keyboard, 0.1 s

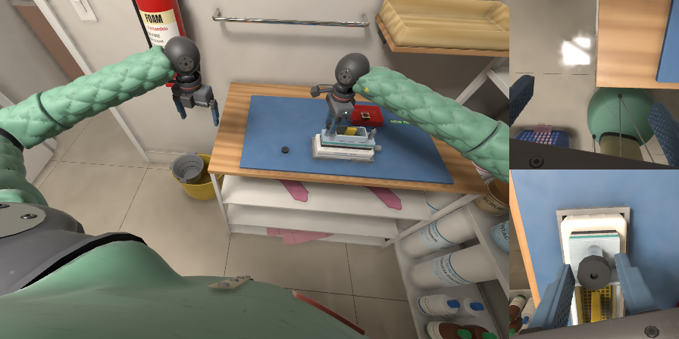R 271 545 568, 0 100 0, -9 0 100, 40. L -184 497 552, 0 100 0, 96 0 -29, 110. Base. Camera 694, 0 82 57, 100 0 0

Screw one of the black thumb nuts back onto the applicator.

R> s1 q12
